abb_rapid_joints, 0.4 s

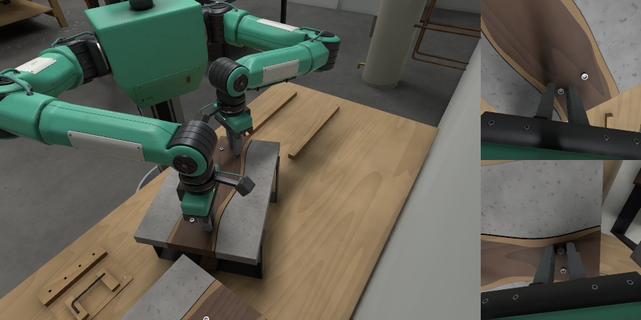R joints 106 23 -108 73 -73 84 -2, 703 -137 941, -1 -1 -100, 75 -66 0, 18. L joints 88 23 -78 103 -90 101 -8, 533 32 942, 0 0 -100, -100 -3 0, 18. Torso joints 535. Base. Camera 1068 -246 1471, -63 34 -69, 52 85 -5
T_ROB_R: MoveAbsJ [105.5,23.4,-107.7,73.4,-73.2,83.7,-2.1], vmax, fine, tool0;
T_ROB_R: g_MoveTo 18.3;
T_ROB_L: MoveAbsJ [87.7,22.8,-78.5,103.2,-89.8,100.6,-7.8], vmax, fine, tool0;
T_ROB_L: g_MoveTo 18.4;
Set_torso [534.5];
Set_base [0.0,0.0,0.0];

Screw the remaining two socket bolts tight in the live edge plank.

T_ROB_R: MoveAbsJ [104.0,24.0,-104.9,73.7,-75.4,85.0,-53.9], vmax, fine, tool0;
T_ROB_L: MoveAbsJ [88.7,22.9,-79.8,103.2,-89.1,99.5,42.2], vmax, fine, tool0;
Set_base [0.0,-0.1,0.0];
